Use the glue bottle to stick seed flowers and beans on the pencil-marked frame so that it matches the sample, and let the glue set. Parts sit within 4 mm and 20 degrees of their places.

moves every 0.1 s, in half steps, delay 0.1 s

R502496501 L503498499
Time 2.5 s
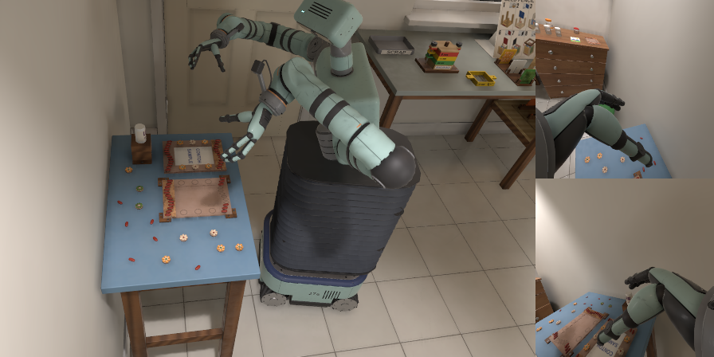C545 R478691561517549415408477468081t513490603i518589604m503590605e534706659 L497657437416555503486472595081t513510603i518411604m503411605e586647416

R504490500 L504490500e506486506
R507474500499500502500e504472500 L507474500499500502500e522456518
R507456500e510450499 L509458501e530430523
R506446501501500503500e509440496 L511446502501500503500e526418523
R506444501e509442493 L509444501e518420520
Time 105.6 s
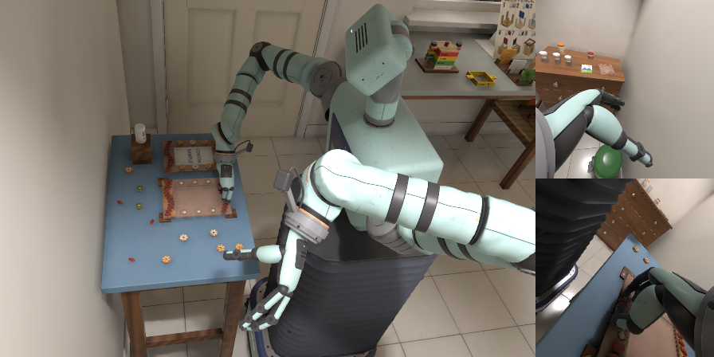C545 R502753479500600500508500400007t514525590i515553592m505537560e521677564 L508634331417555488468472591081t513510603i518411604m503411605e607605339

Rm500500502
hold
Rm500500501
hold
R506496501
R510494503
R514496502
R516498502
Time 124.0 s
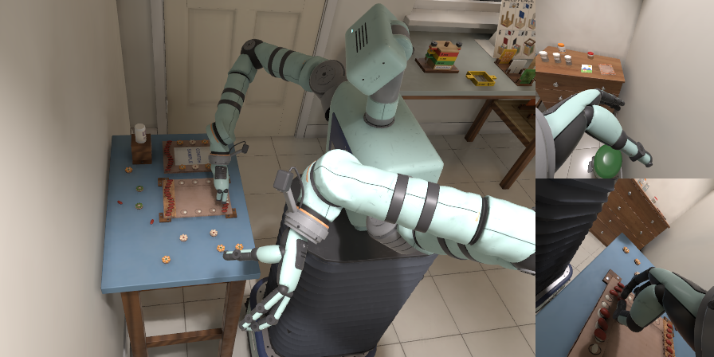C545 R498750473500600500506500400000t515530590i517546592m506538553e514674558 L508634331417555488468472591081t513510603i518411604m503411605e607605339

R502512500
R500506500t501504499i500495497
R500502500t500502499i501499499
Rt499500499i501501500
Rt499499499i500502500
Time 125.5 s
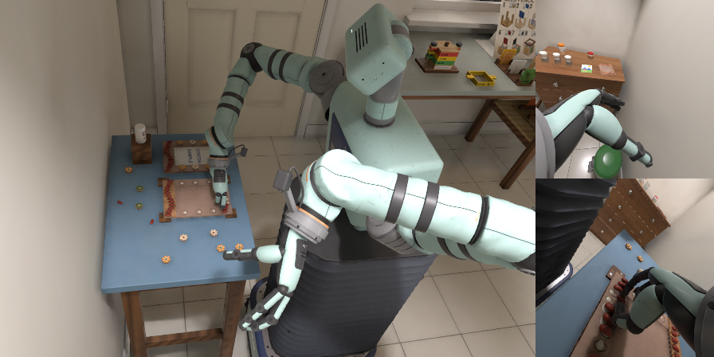C545 R497752473500600500506500400008t515525591i517554592m506538553e514675558 L508634331417555488468472591081t513510603i518411604m503411605e607605339

R486496500i499500500m500499504
R490496499i498500500m500500505
R494498499m500500505
R498498500m500500505
Ri499499500
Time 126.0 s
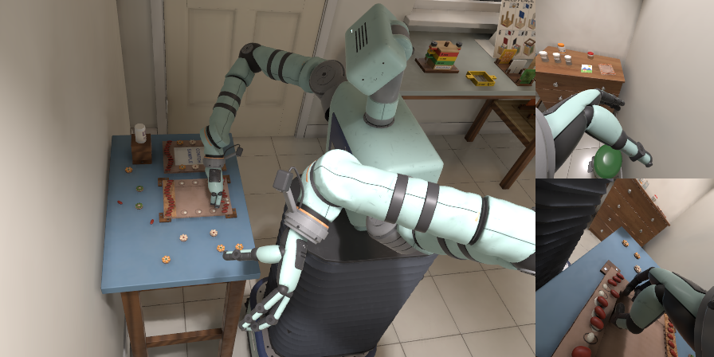C545 R494752473500600500506500400008t515525591i515554592m506538558e513675557 L507634331417555488468472591081t513510603i518411604m503411605e607605339

Rm500499504
hold
hold
R502500500500504500500
R502500498500508500500t500502500i500497500
R502498498500506500500t500504500i501495500
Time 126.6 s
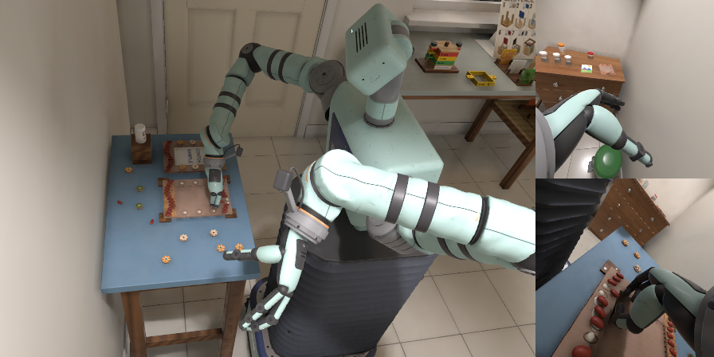C545 R494753473500600500504500400007t515525591i515553592m506537562e513676557 L507634331417555488468472591081t513510603i518411604m503411605e607605339

R502498500t500504500i501495500
hold
Rt500503500
hold
Rt500500499i500498499
Rt500502498i500495498m500500498
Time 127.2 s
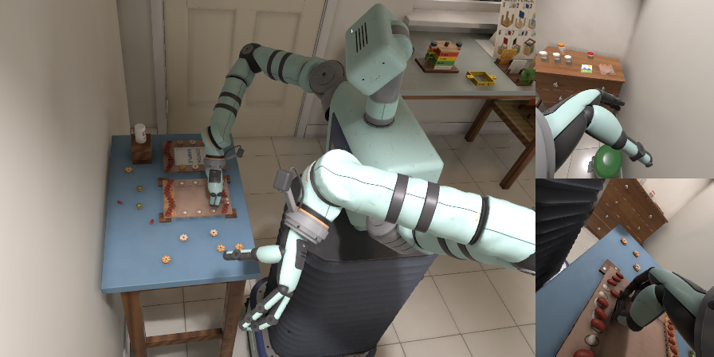C545 R494753473500600500503500400000t515530591i516548592m506537562e513676557 L507634331417555488468472591081t513510603i518411604m503411605e607605339

Rt500500499i500499499m499500500
R510498501t500503499i500498499m500500499
R516498502t500501501i500502501m500500501
R518496502500498500500m500500501
R516496500500496500500
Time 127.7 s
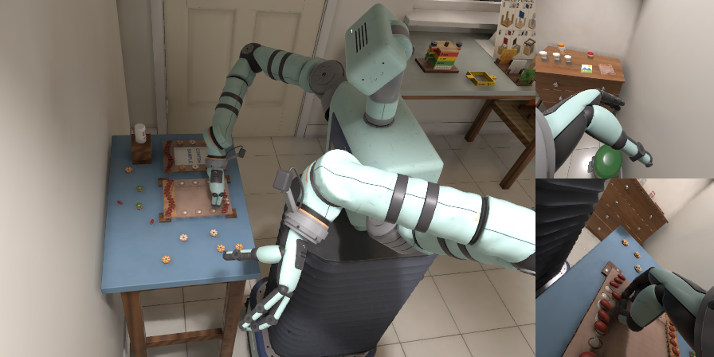C545 R496753473500600500503500400000t515532590i516546591m506536562e514676558 L507634331417555488468472591081t513510603i518411604m503411605e607605339

R514498500500496500500
R510498501
R500498500500504500500
R494498499500510500500t500502500i500497500
R494498501500514500500t500504500i500496500
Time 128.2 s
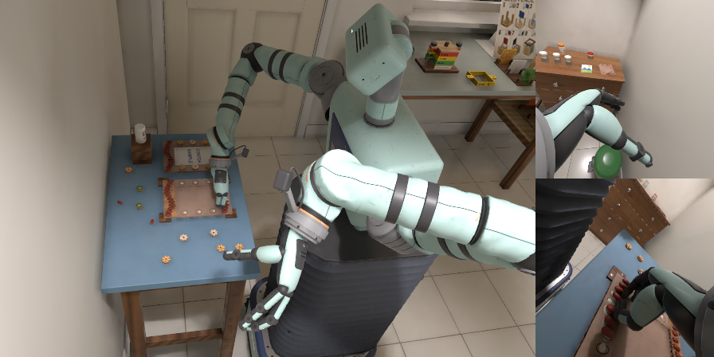C545 R498753473500600500503500400000t515532590i516547592m505537562e514676558 L507634331417555488468472591081t513510603i518411604m503411605e607605339

R498496500500514500500t500504500i500496500
R502496500t500502499i500498499
Rt500502498i500497498m500500498
R506498501m500500497
R512498501
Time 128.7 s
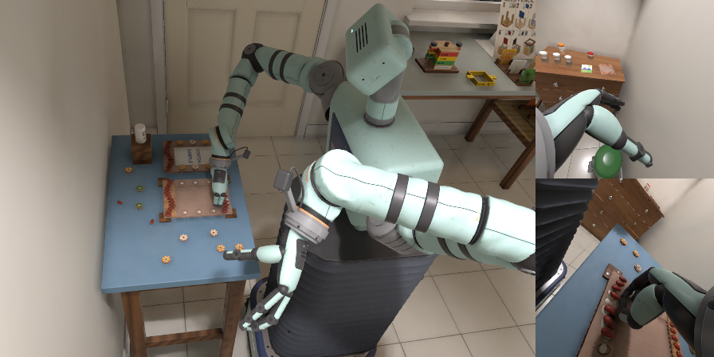C545 R497753473500600500495500400000t515534590i516544592m505536562e515676559 L508634331417555488468472591081t513510603i518411604m503411605e607605339

R512498501m500500497
R510498501t501505498i501496497
R506498501i501495497m500500497
Rt501506498i501494497
R500496500t501506497m500500497
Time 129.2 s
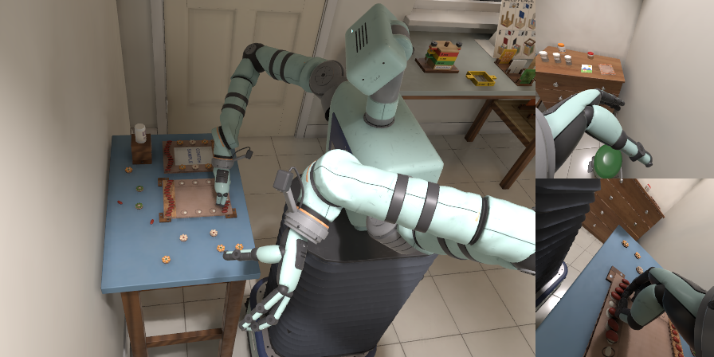C545 R499753473500600500495500400000t514535590i516544591m505537558e516677559 L507634331417555488468472591081t513510603i518411604m503411605e607605339

R496492500
R496486500m500500498
R498482500m500501498
R500480502
R502480502
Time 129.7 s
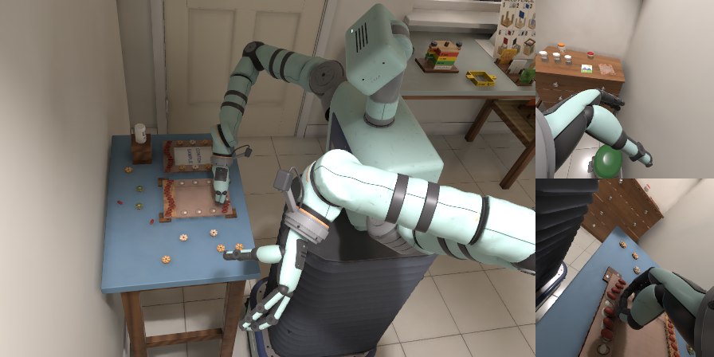C545 R498750473500600500495500400000t514535590i516543592m505537554e515675560 L508634331417555488468472591081t513510603i518411604m503411605e607605339

R502484502m500500499
R502490500m500500499
R502494500t501502499i501498498
Rm500500501
Rm500500503
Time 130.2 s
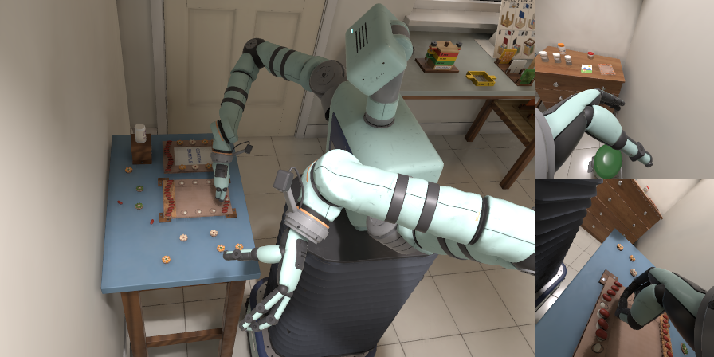C545 R498747473500600500495500400000t515535590i516544591m506538553e516673560 L507634331417555488468472591081t513510603i518411604m503411605e607605339

Rm500499503
Ri500498499m500499503
hold
Rt500501499
hold
Ri500499499
R502496500500500504500t500498500i500502500m500500502
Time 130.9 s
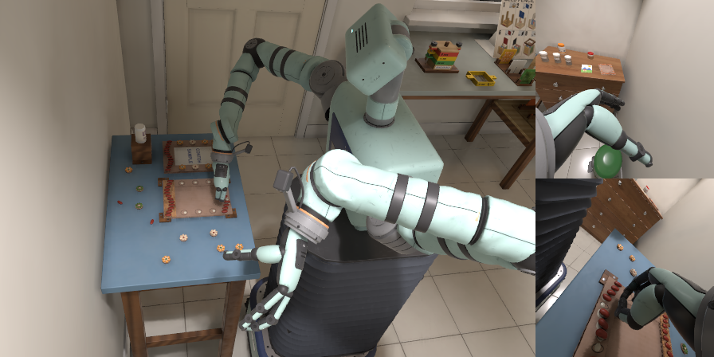C545 R498747473500600500495500400000t515534590i516544591m505536557e516673560 L507634331417555488468472591081t513510603i518411604m503411605e607605339

R500494500501500506500t500492501i499508500m500500504
R500490500499500512500t500489501i499512500m500500505
R498488500500502518500t500490501
R490484499503502524500t500495500i499505500
R480482498503502528500
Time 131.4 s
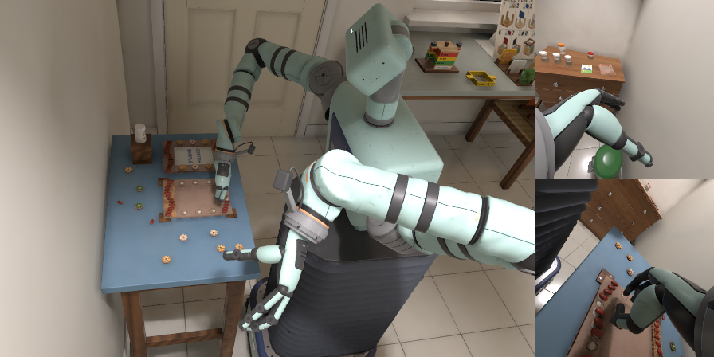C545 R497746473489599500494500400009t515524591i515555591m505536562e517673562 L508634331417555488468472591081t513510603i518411604m503411605e607605339

R463482496502506530500
R449482494501508528500
R433484494503510524500
R416486492503512522500
R406490491502514516500e468506470
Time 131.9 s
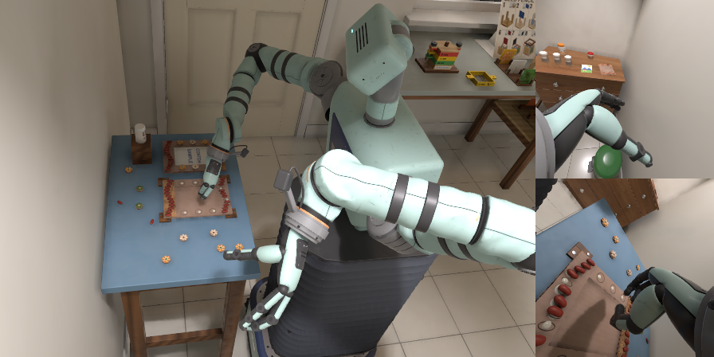C545 R479741471464593505487500401010t515523591i515556591m505536562e516678559 L508634331417555488468472591081t513510603i518411604m503411605e607605339

R400492492501516510500e461500462
R396494490501516506500e461504458
R396494490500514502500e460504452
R394498490500514500500e459502446
R394500490500516498500
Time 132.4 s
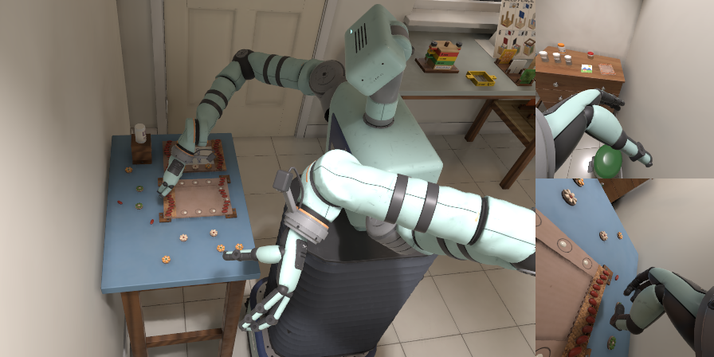C545 R450741468462592511473500404010t515523591i515556591m505536562e506678547 L507634331417555488468472591081t513510603i518411604m503411605e607605339

R398504490497516494500
R406510491497514492500
R421514493495512491500
R437518495494510487500
R457520497492506485500
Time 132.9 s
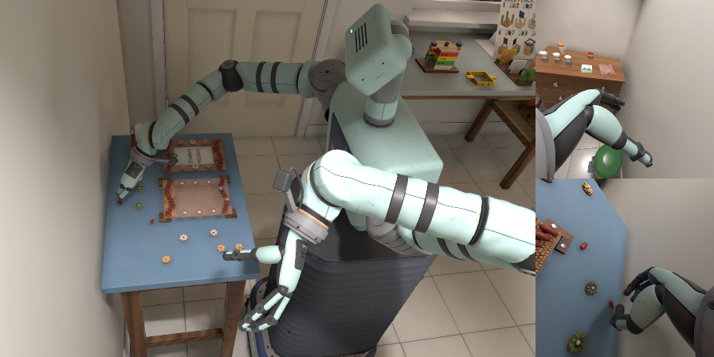C545 R428744466471595512462500407010t515523591i515556591m505536562e498678533 L507634331417555488468472591081t513510603i518411604m503411605e607605339

R476518499492504487500
R490514501495502491500
R498508500495500495500
hold
hold
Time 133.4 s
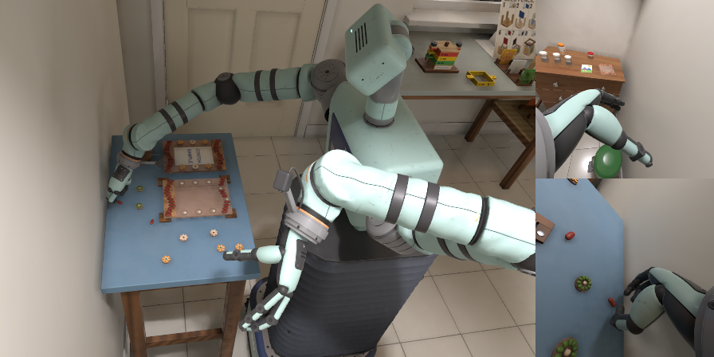C545 R423749465481598508460500408010t515523591i515556591m505536562e496683523 L508634331417555488468472591081t513510603i518411604m503411605e607605339

hold
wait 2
R502498502500502500500
R502500500500506500500
R504506500500508500500
R506510499500510500500
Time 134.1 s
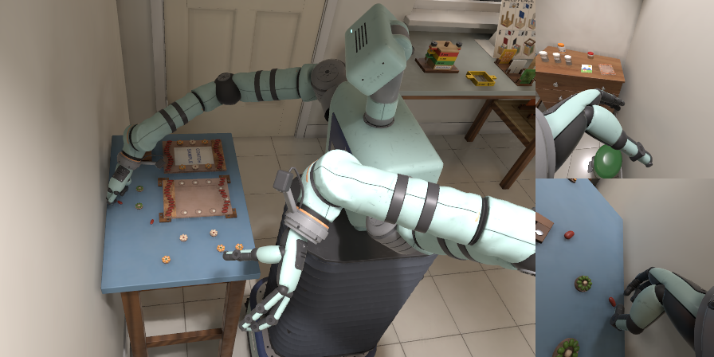C545 R423750465481598508458500409010t515523591i515556591m505536562e496683523 L507634331417555488468472591081t513510603i518411604m503411605e607605339

R506514499500512500500
R504518500500510500500
R502514500500506500500
R504510500
R504504502500502500500
